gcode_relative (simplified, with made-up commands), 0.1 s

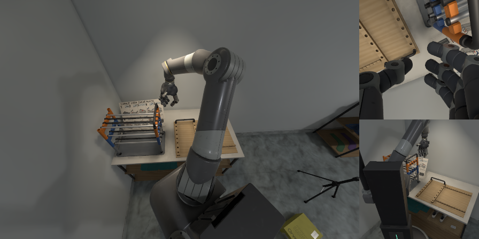R 602 -209 442, 7 6 -100, 84 54 9, 20, tips 0 -23 176, 30 21 178, 0 20 178, -30 21 178. Base. Head -35 50. Camera 3 112 1060, 52 -36 -77, -57 -82 0

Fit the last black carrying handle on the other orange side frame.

G91 G1 X2.8 Y-14.1 Z-18.0 A-0.1 B0.2 C-3.9 S20.3
